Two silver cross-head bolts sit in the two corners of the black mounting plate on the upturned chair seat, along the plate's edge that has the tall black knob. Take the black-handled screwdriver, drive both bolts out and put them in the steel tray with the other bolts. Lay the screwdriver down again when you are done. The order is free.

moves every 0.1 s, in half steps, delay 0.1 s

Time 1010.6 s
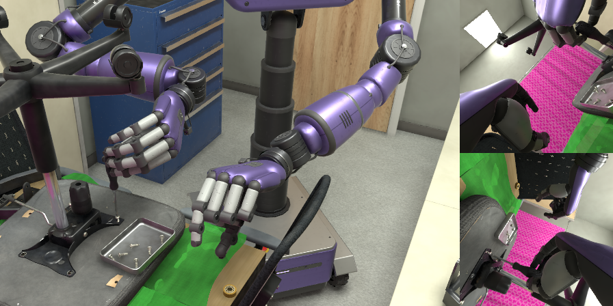C531 R427671520416527453547495412026t526555718i537607719m507607719r479602713l452606691e360631624 L490689467468566432553572545045t527467718i527369720m511424630r483430616l463432604e618628610

R497494504
R499494503
R503496501
hold
hold
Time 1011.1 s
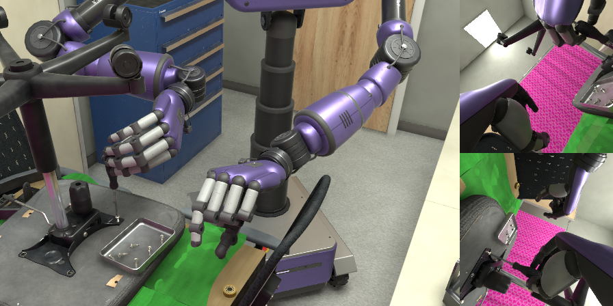C531 R428670520416527454547495412026t526555718i537607719m507607719r479602713l452606691e360631624 L490689467468566432553572545045t527467718i527369720m511424630r483430616l463432604e618629610

hold
hold
R496500502
R496502502
R498504501
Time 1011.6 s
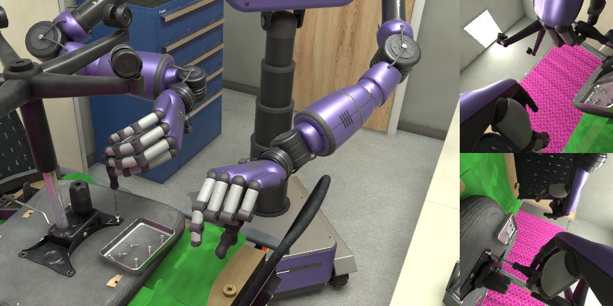C531 R427670520416527454547495412026t526555718i537607719m507607719r479602713l452606691e360630624 L490689467468566432553572545045t527467718i527369720m511424630r483430616l463432604e618628610

R499502503
hold
hold
hold
hold
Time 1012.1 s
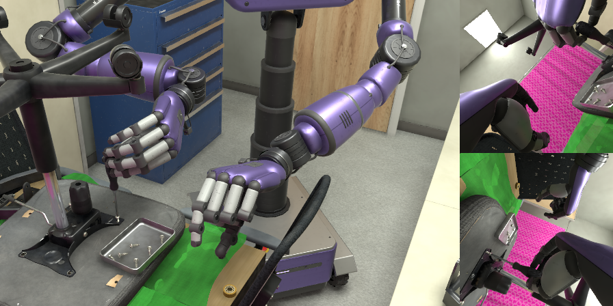C531 R427671520416527454547495412026t526555718i537607719m507607719r479602713l452606691e360631624 L490689467468566432553572545045t527467718i527369720m511424630r483430616l463432604e618628610

R496502505500488500500
R493504508500474500500
R490502512500466500500
R488502511500466500500
R487502509500466500500
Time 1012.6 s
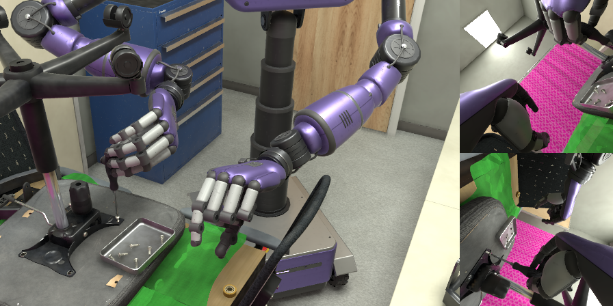C531 R427671520428527436565495424026t526555718i537607719m507608719r479602713l452606691e348609626 L490689468468566432553572545045t527467718i527369720m511424630r483430616l463432604e618628610

R486502508500466500500
R486502508502466499500
R486502508503466501500
R485502506503466501500
R484502504503464501500
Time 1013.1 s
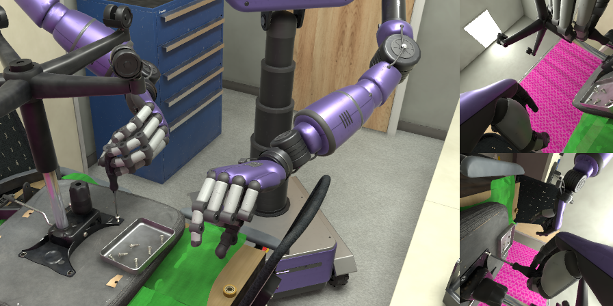C531 R427671520454526415587494451026t525555718i537607719m507608719r479602713l452606691e341570620 L490689467468566432553572545045t527467718i527369720m511424630r483430616l463432604e618628610

R481502503501462502500e508400480
R479502502501456502500e511410487
R476502502501454502500
R477502499502454504500
R478502498502454504500
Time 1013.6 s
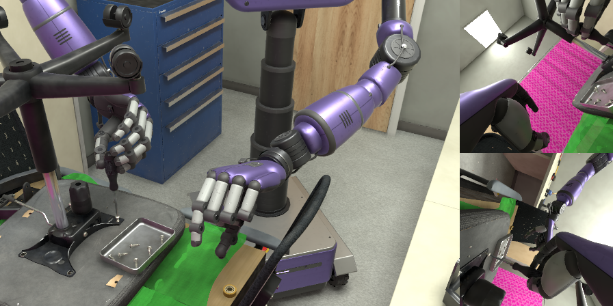C531 R425671520494526404600494492026t525555718i537607719m507608719r479602713l452606691e346542615 L490689467468566432553572545045t527467718i527369720m511424630r483430616l463432604e618628611

R479502495501454502500
R478502493501454502500
R480502492501454502500
R485502492499460503500
R487502493499466503500
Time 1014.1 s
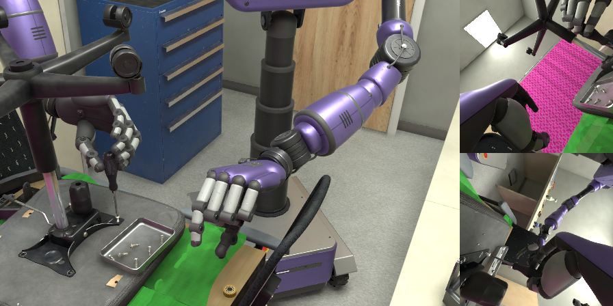C531 R424671520538526411592494538026t525555718i537607719m507608719r479602713l452606691e348538611 L490689467468566432553572545045t527467718i527369720m511424630r483430616l463432604e618628611

R491498496500480504500
R495488498
R503484501501508502500
R506484503498516501500
R510490506498530501500
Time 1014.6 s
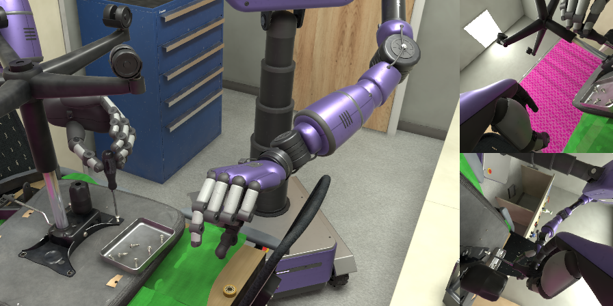C531 R423669519542527414590495542026t526555718i537607719m507608719r479602713l452606691e349535610 L490689467468566432553572545045t527467718i527369720m511424630r483430616l463432604e618628611

R515494510500546500500
R518496513500552500500e487512523
R516496514499550498500e484528520
R515498510499546498500e482546517
R517498507499546498500e479564516
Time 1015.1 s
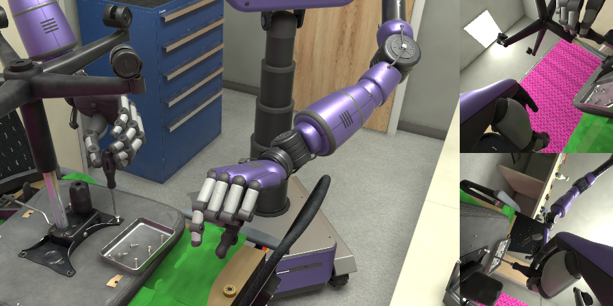C531 R424669519498527404600496496026t526555718i537607719m507608719r479602713l452606691e346537616 L490689467468566432553572545045t527467718i527369720m511424630r483430616l463432604e618629611

R519496506499546498500e478580514
R521496505499546498500
R517496502499542498500
R514498501499534498500
R513496500496530497500
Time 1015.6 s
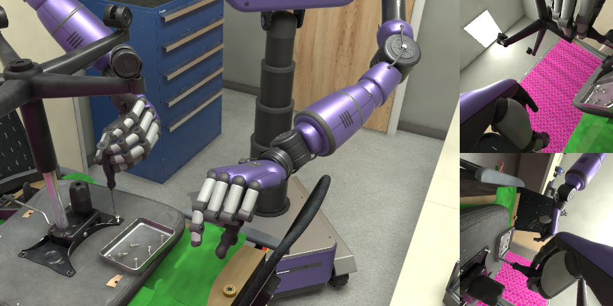C531 R425669520457528414589497454026t526555718i537607719m507608719r479602713l452606691e342560619 L490689467468566432553572545045t527467718i527369720m511424630r483430616l463432604e618629610

R511496499496530497500
R510498497497530499500e506650524
R509498495497530499500e515660528
R506498499497532499500e527670529
R507496496496532500500
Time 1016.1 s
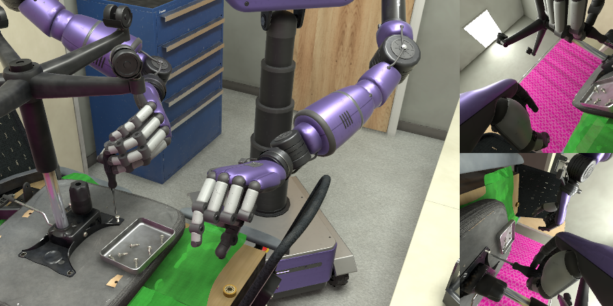C531 R426669520433528431571496430026t526555718i537607719m507608719r479602713l452606691e344595625 L490689467468566432553572545045t527467718i527369720m511424630r483430616l463432604e618629611

R507496496496530500500
R508498494497530499500
R508500494497532499500e578638485
R506502494496526500500e572610482
R504502498
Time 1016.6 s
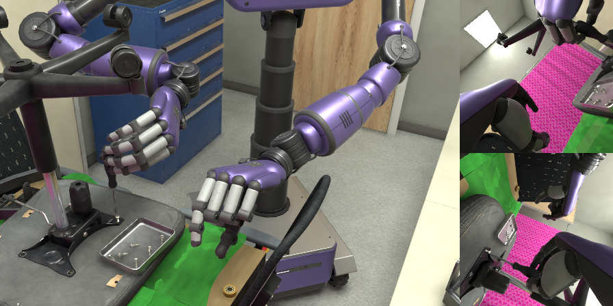C531 R427669519416528453548496412026t526555718i537607719m507608719r479602713l452606691e359629625 L490689467468566432553572545045t527467718i527369720m511424630r483430616l463432604e618629611

R499502503498502501500
R497498504
hold
hold
hold
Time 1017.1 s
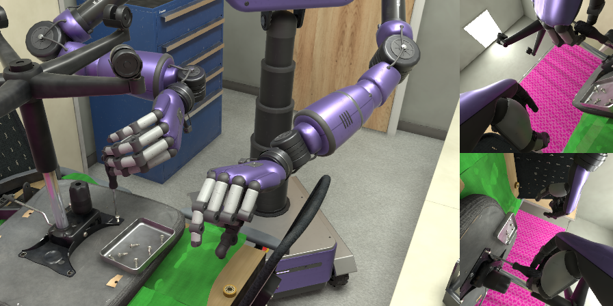C531 R427670519416527454547495412026t526555718i537607719m507608719r479602713l452606691e360631625 L490689467468566432553572545045t527467718i527369720m511424630r483430616l463432604e618629611

R499498503
R501500502
R501504502
R501506502t502527492m501493498
hold
R499502503
